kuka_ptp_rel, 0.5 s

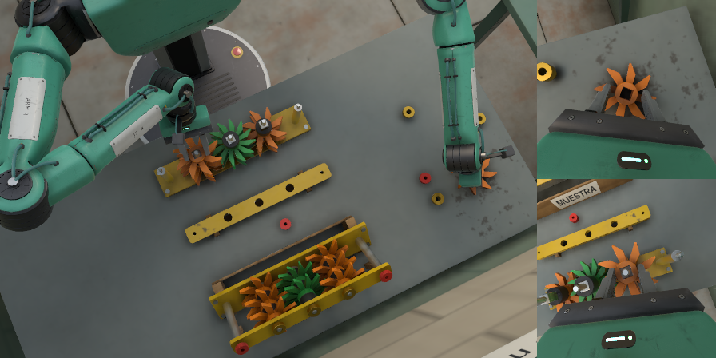R joints 110 24 -111 142 67 -86 -50, 399 -88 144, 50 -7 -86, -15 -99 -1, 40. L joints 94 48 -119 67 70 -65 -88, 732 560 27, 23 45 -86, 89 -46 -1, 57. Torso joints 628. Base. Camera 712 -60 1367, -14 8 -99, 43 90 1

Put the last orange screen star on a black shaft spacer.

R: PTP_REL {A1 -1.27, A2 -0.42, A3 -1.22, A4 -0.12, A5 -1.99, A6 0.01, A7 0.76}
R: GRIP(52.2)
L: PTP_REL {A1 -0.03, A2 -0.26, A3 0.13, A4 -0.22, A5 0.14, A6 -0.58, A7 0.83}
L: GRIP(17.4)
